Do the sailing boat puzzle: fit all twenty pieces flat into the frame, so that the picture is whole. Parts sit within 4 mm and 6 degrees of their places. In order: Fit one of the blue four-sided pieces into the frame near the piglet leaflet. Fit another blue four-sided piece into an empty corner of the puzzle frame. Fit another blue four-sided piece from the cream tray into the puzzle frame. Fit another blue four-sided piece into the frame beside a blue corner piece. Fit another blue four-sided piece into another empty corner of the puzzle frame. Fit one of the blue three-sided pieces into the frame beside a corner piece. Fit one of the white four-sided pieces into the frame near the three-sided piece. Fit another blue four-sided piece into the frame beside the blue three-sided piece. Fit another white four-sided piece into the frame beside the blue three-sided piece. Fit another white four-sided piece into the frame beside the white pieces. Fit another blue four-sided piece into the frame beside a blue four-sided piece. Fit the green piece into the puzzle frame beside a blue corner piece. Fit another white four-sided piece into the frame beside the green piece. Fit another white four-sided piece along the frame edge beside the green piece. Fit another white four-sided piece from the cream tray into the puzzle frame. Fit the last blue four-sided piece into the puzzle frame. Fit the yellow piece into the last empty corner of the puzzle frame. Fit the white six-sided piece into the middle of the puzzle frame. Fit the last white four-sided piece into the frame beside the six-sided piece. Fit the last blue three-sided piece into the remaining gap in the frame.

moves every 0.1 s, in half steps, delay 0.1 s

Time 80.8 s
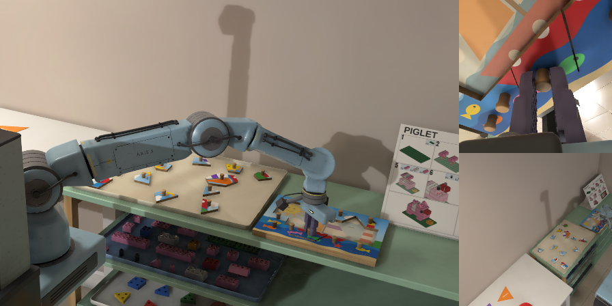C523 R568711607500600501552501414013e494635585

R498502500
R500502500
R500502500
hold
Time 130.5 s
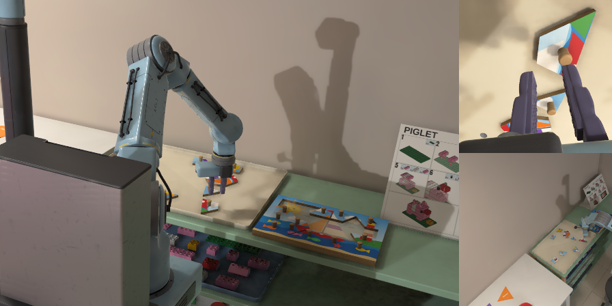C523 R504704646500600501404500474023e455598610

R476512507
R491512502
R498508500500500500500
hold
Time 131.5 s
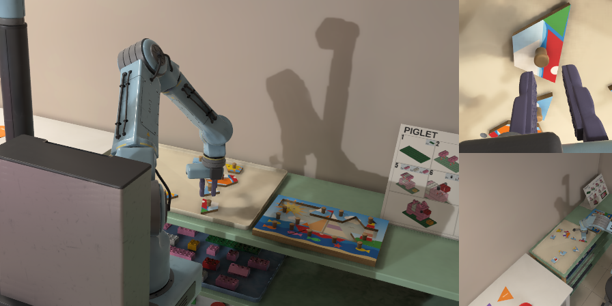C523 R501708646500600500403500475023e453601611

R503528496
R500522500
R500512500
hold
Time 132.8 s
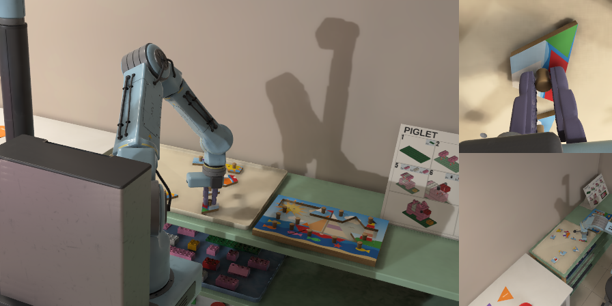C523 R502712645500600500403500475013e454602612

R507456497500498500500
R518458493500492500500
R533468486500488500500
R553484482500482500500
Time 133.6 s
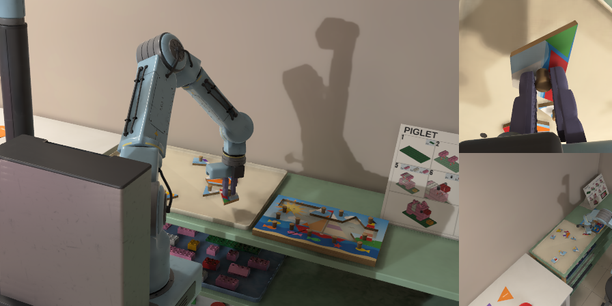C523 R520701638500600500412500453013e471595607

R590500467500466500500
R593500465500466500500
R592500467500466500500
R593500465500466500500
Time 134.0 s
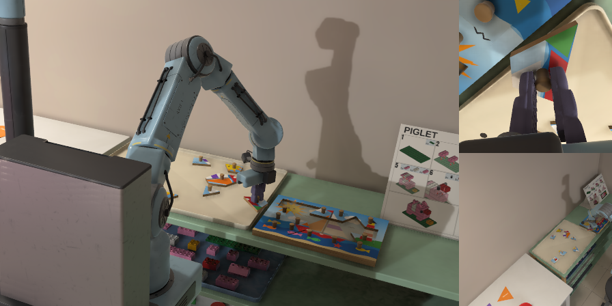C523 R540701630500600500428500431013e489595603

R590500467500466500500
R590500467500466498500
R592500467500466498500
R592500467500466500500
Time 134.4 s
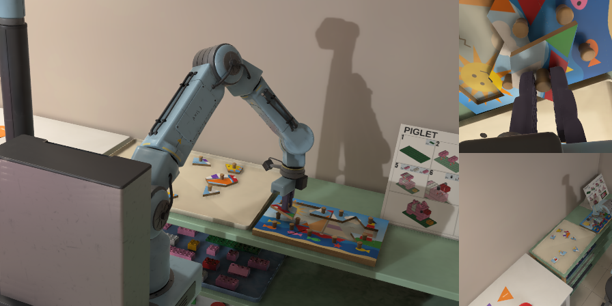C523 R560701623501600499448500414013e505598598

R593500465500466500500
R590500467500466498500
R588500469500468498500
R575504474500472500500
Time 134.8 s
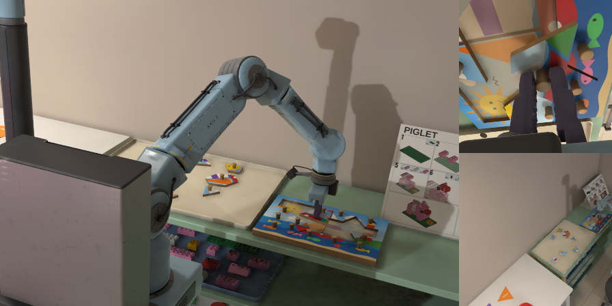C523 R581701615501600499472499404013e520604591

R559508479500478500500
R539510487500486500500
R524512493500492500500
R511508498502496498500
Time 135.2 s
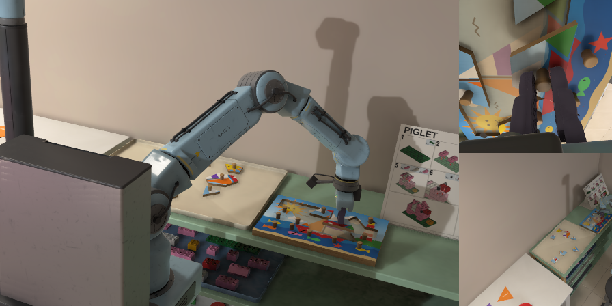C523 R592703611501600499487499401013e527609587

R502502498
R500500500500500500500
hold
hold
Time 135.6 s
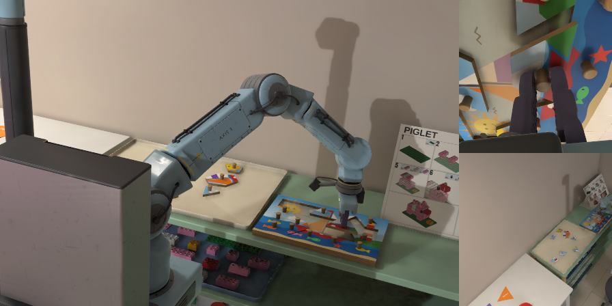C523 R593704611502600499488500401013e528609587

R498510500
R500520500
R500524500
R500520498
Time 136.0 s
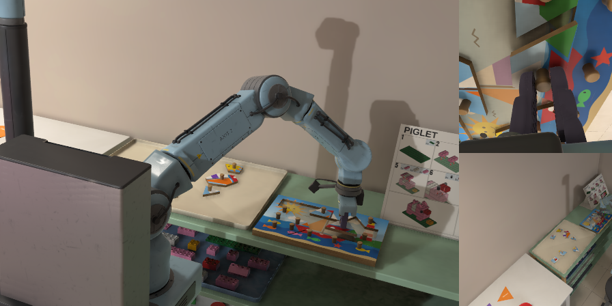C523 R593707611501600499488500401013e529611588

R500516500
R500512500
R503510495
R506510491
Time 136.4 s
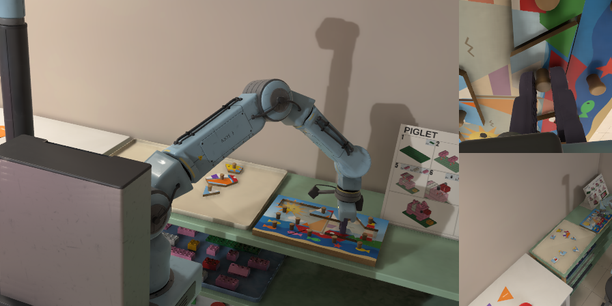C523 R593710610502600499488500401013e530613588

R505508495
R502504498500500500510
hold
hold
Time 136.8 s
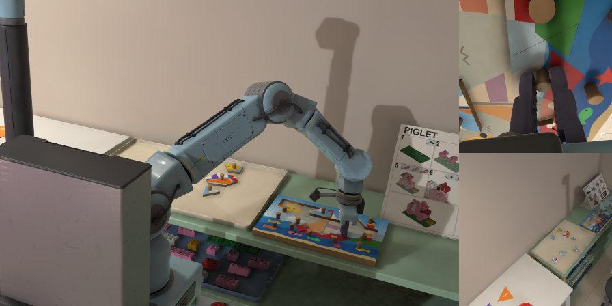C523 R594711610501600499488500401018e530613587

R500502498
hold
R500498500
R502494502
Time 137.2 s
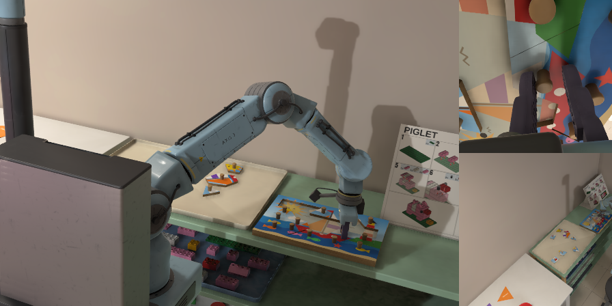C523 R594712610501600499488500401023e530614587

R501486504
R497480504
R491474504
R482470509
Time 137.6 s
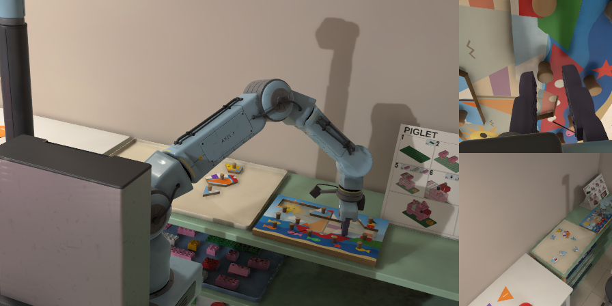C523 R593707610501600499488500401023e529611587

R466476518
R448486526
R432494535
R416496540
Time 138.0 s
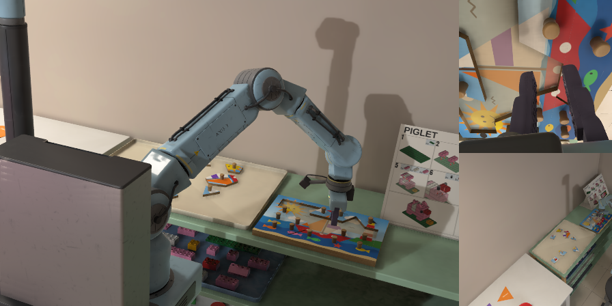C523 R583704616502600500488500401023e521605590

R409498545500502500500
R409500547
R405500548e432484533
R407500545498502500500
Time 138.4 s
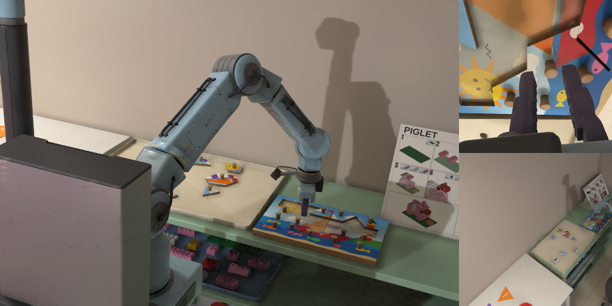C523 R562704627502600500487500401023e507599597

R407500545
R407500547500502502500
R409500547
R409500547
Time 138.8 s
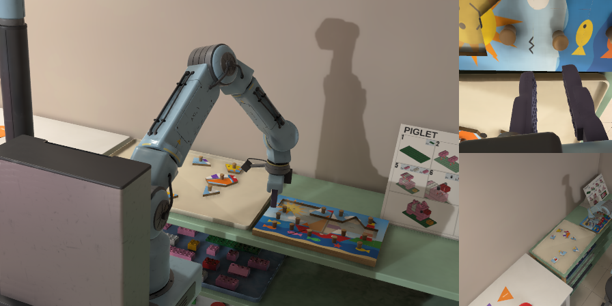C523 R542704637501600499486500401023e493597603

R405500546500502500500
R407500545
R407500547
R407502547
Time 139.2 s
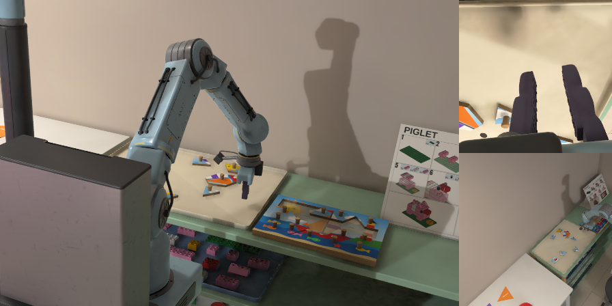C523 R518703649501600500485500401023e478596606

R407502547500502500500
R407500549
R409498547
R409500545500502502500
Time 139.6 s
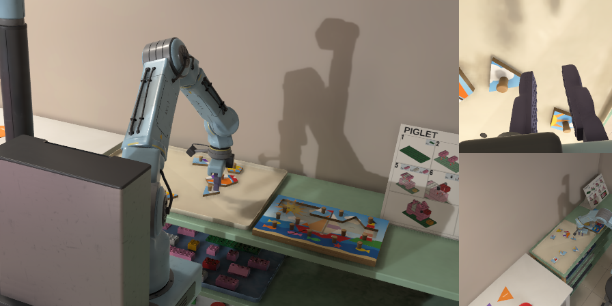C523 R498703660501600500483500401023e464598609

R407500547
R407502547
R407500547500502500500
R409500547
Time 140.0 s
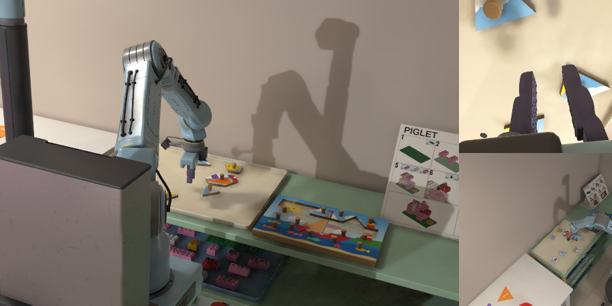C523 R477704670501600499482499402023e451602612

R407500547
R407500547
R407502547502502500500
R409502545
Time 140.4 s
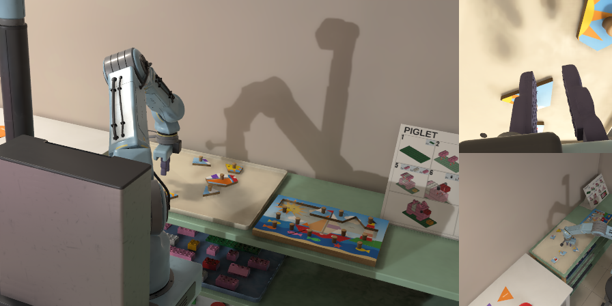C523 R457704681501600500481500402023e440609613

R407500547
R409500547500502500500
R407500549
R409500547
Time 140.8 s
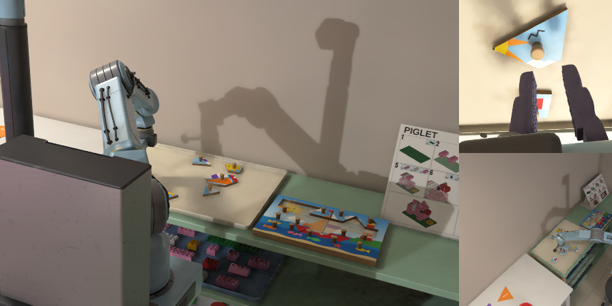C523 R439703690501600500480500402023e431620616

R418502545
R427502540502502502500
R443504529
R459508520
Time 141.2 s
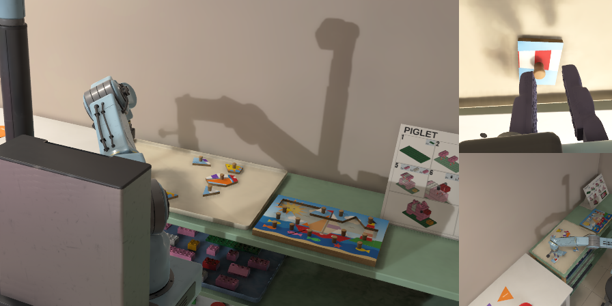C523 R421704699500600500479500402023e428634619

R477512514500500500500
R493514507
R498508502
hold
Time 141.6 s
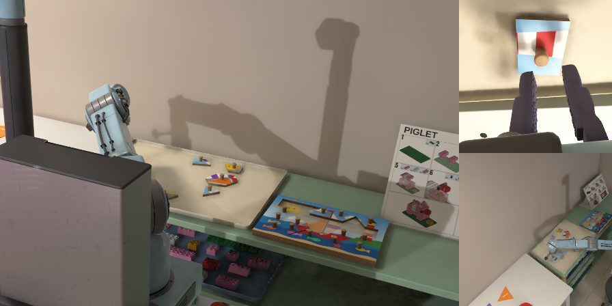C523 R419706700500600500479500402023e429640621

hold
hold
R506510501
R510520500
R508528500
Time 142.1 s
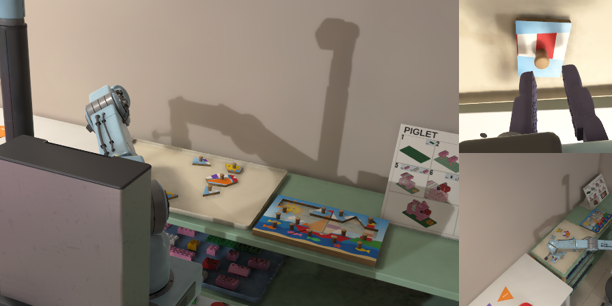C523 R420709700500600500479500402023e429640621

R502528500
R500522500
R500512500
hold
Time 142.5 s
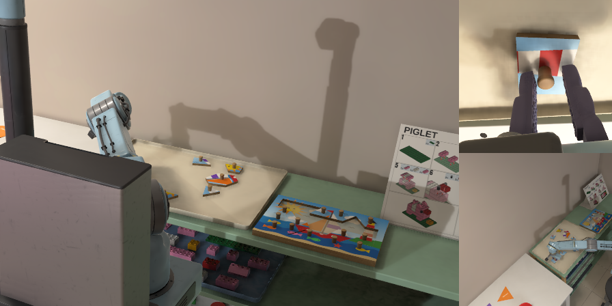C523 R420713700500600500479500402023e429643621

R500502500
R500500500500500500487
R500500500
hold
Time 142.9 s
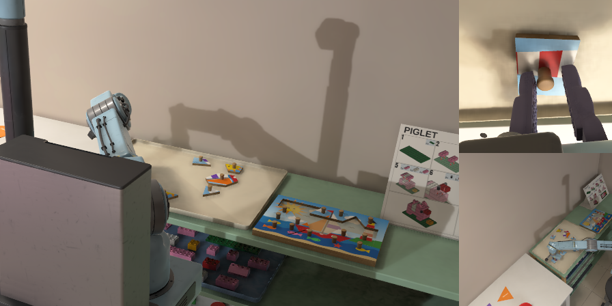C523 R420713700500600500479500402015e429643621

hold
R500498500
R500488500
R500476500500500500497
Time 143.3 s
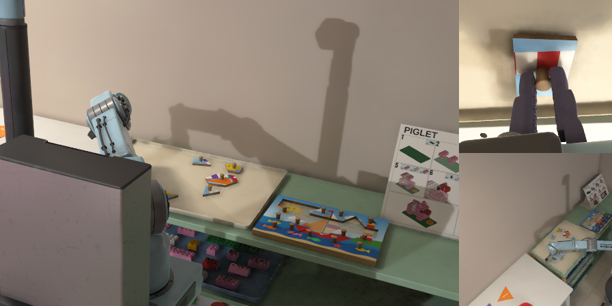C523 R420712700500600500479500402013e429642621

R502462498500500500497
R507454497500500500506
R520456492
R536468485
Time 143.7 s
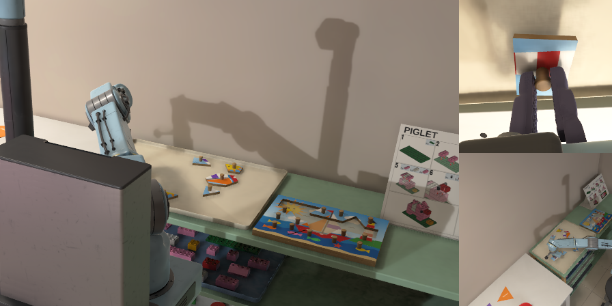C523 R423703699500600500479500402013e429635620

R556484474500498500500
R574496468
R587500462
R598500456
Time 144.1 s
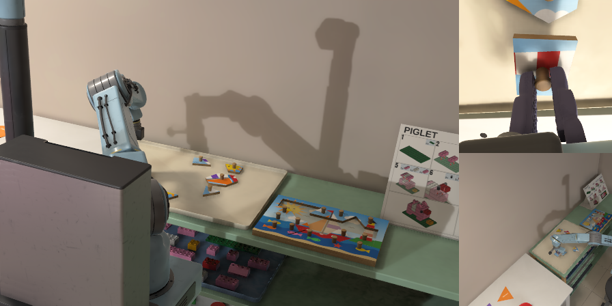C523 R441702691500600500480500402013e433621617

R603498455498498500500e533448486
R602498457
R602500457
R598500456500498500500
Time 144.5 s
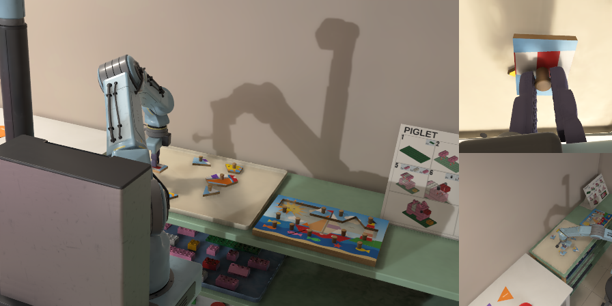C523 R463701681500600500481500402013e441610614

R602500457
R600500457
R600500457500498500500
R602498457
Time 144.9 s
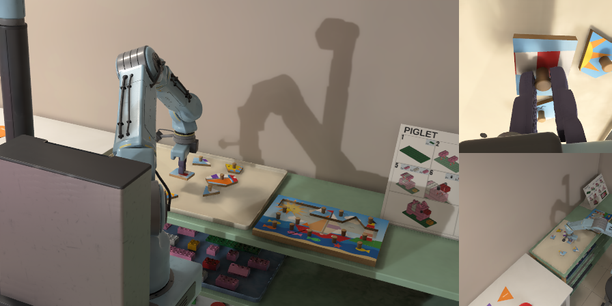C523 R486701672500600500483500402013e454604613

R602498457
R600500457
R600500457498498500500
R602500457
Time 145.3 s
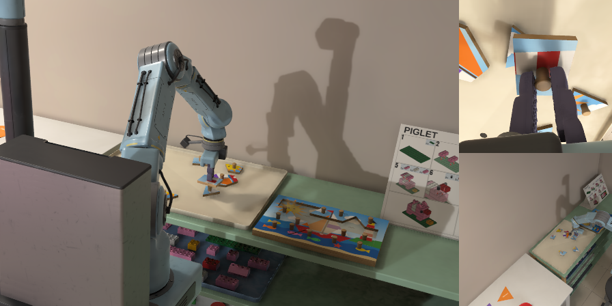C523 R505701663500600499483499401013e468601611

R600500459500498500500
R600500459
R600500457
R602500457
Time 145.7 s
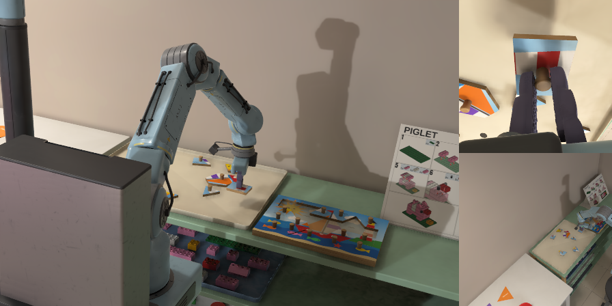C523 R528701653500600499484499401013e483600608

R600500459500498500500
R598500458
R598500458
R602500457
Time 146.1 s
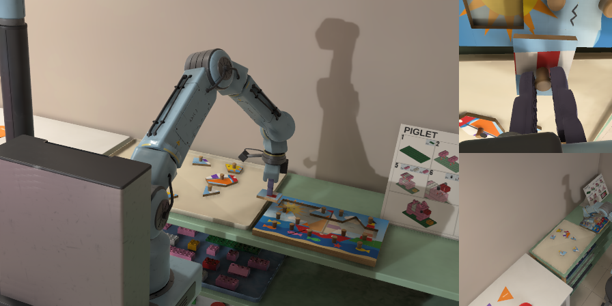C523 R550701644500600499485499401013e498602604

R604500458500498498500
R600500457
R601500455
R602500457500498500500
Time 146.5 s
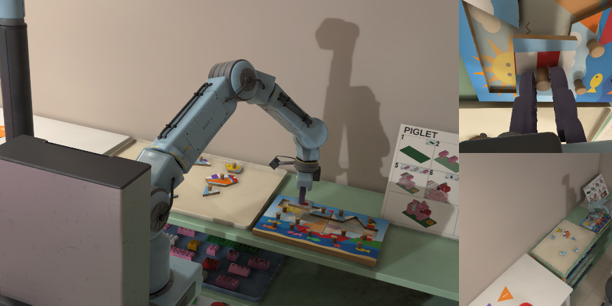C523 R575701633500600499487499401013e513607599

R602500457
R600500459
R598500458
R596502460
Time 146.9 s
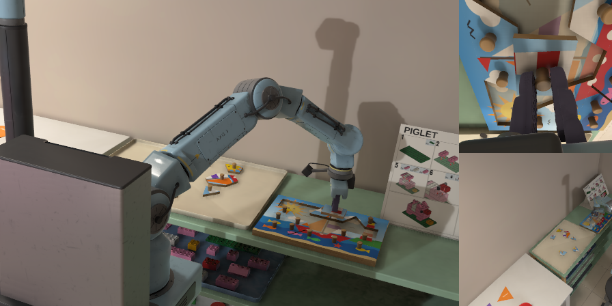C523 R595701625500600499487499401013e528617592

R580506465500498500500
R565508472
R542510482
R527512489
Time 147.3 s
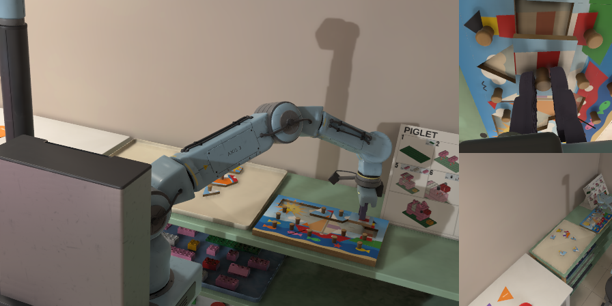C523 R609703618500600498488498401013e538628586

R511508496
hold
hold
hold
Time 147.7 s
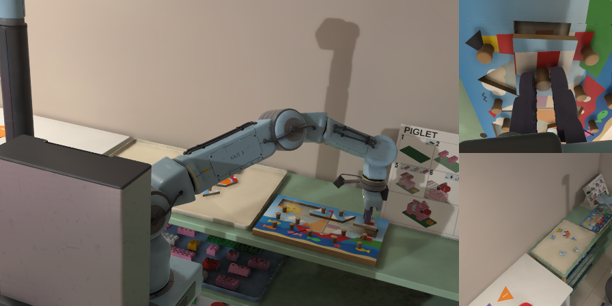C523 R610704618500600498488498401013e539629586

hold
R502510500502500500500
R502520502
R502522502
R500518502
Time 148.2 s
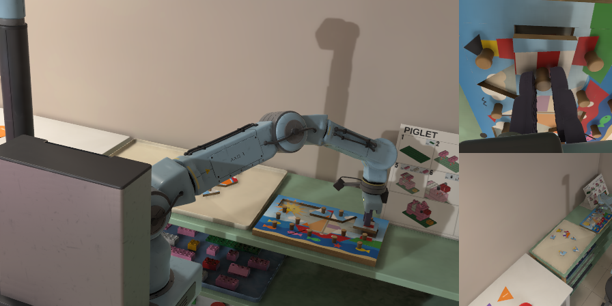C523 R611707618500600499488499401013e540632586

R500512498
R500508498
R500506500
R500508500
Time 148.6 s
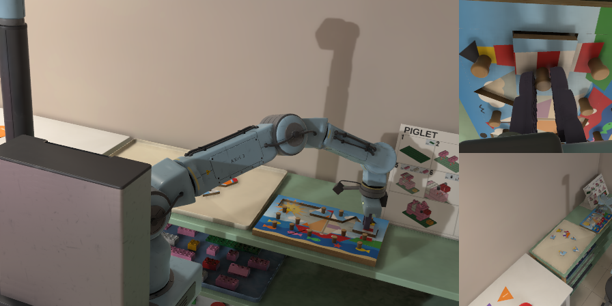C523 R611709618500600499488499401013e540633586

R500508498
R503508495
R503508496
hold
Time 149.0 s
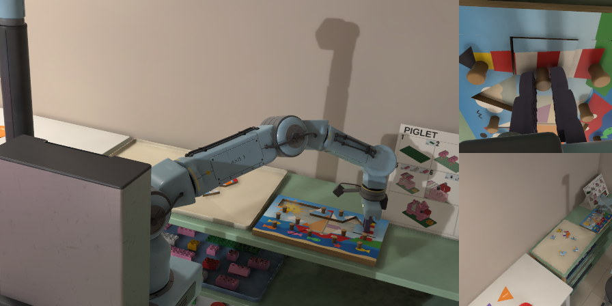C523 R611711617500600499488499401013e541634585

R500502500
hold
hold
R500502500500500500510
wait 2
